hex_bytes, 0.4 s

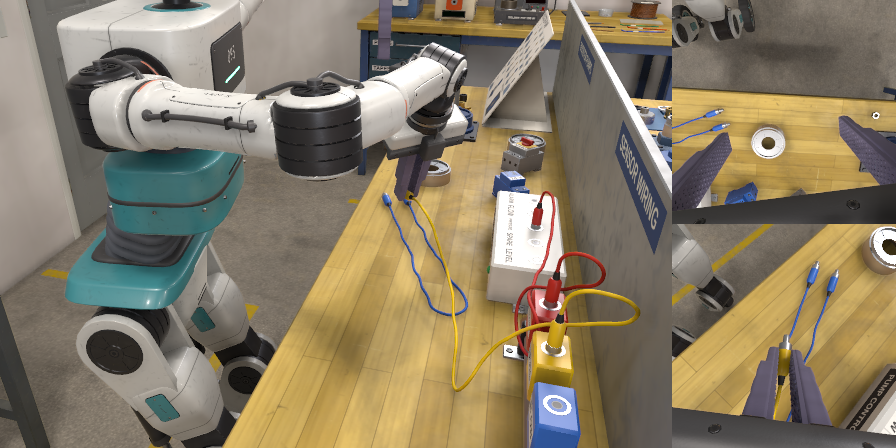R 124 431 920, -8 90 42, 93 -8 35, 14. L 104 263 1298, 0 100 0, 7 0 100, 128. Base. Camera 548, 0 48 88, 100 0 0

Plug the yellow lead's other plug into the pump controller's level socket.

7E38CB57A7A850660DFFF800800800800800800000800800800
